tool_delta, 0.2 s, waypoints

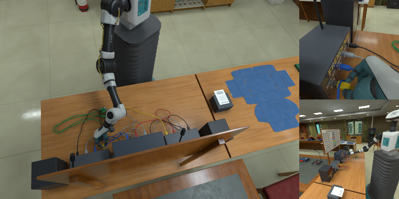R -188 1175 266, 16 82 -55, -98 6 -20, 3, tips 12 33 125, 16 58 125, 7 45 62, -10 43 56, -22 42 51. Base. Camera 1231, 7 89 45, 100 -8 0

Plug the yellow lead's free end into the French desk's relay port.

R503500502500500500497t505517495i502485495m500500500r500499500l500500500 B500500500
